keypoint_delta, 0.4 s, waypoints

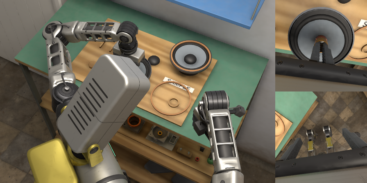R 184 1072 550, 0 100 0, 43 0 -90, 110. L -60 1188 917, 0 100 1, 87 0 -50, 9. Base. Camera 1279, -2 83 56, 100 3 0

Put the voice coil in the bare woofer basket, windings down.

R500500500 L501509501503501496494501502 B500500500
